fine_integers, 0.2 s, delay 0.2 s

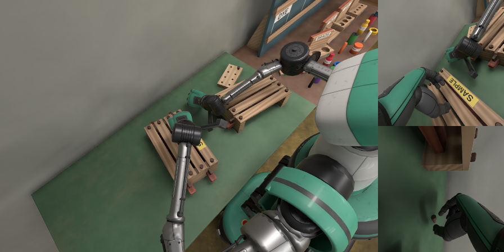R 616 -14 32, 39 -59 -70, 83 56 -1, 13, tips 15 27 124, 16 66 125, 7 44 74, -10 41 66, -21 39 60. L 450 200 190, 4 -4 -100, -86 50 -5, 42, tips 15 -18 125, 24 -75 125, 6 -75 126, -10 -40 66, -21 -39 60. Base. Camera 157 421 828, 41 -32 -85, -69 -72 -6
61562,-1415,3189,11295,21220,-4784,1291,1524,2696,12448,1556,6615,12516,650,4359,7386,-974,4051,6629,-2108,3894,5973,44978,19994,18989,-15575,27109,-779,4202,1507,-1805,12452,2408,-7508,12535,599,-7508,12558,-975,-4006,6622,-2142,-3885,5966,0,0,0

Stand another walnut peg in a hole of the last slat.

62397,-1737,1214,11333,21305,-4706,523,1524,3297,12448,1556,6216,12517,646,4354,7360,-1058,4056,6637,-2067,3893,5974,44992,19981,18980,-15576,27110,-776,4229,1555,-1781,12453,2411,-7499,12535,597,-7440,12555,-981,-4006,6601,-2075,-3895,5963,3,3,1
